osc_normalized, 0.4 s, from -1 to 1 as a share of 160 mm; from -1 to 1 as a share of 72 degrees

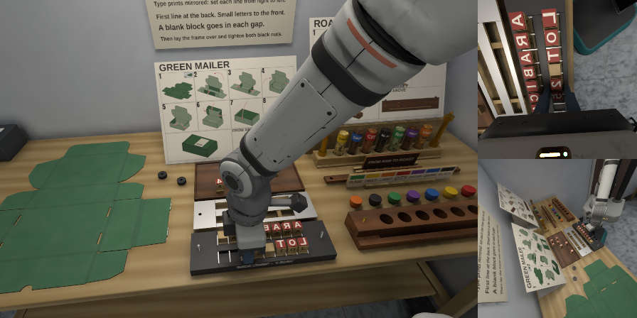R 444 65 39, 1 0 -100, -84 55 0, 27. Base. Camera 226 261 521, 60 -49 -63, -64 -77 -1

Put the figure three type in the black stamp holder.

[0.036, -0.042, 0.182, 0.000, 0.000, 0.000, 0.51, 0.000, 0.000, 0.000]
